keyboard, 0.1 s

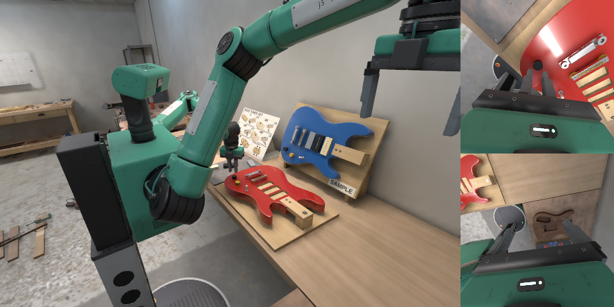R 271 112 346, 0 100 0, 49 0 -87, 110. L -19 533 975, 1 100 0, 94 -1 -35, 19. Base. Camera 655, -3 41 91, 100 6 0

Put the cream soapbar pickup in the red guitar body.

L> a12 w20 q3
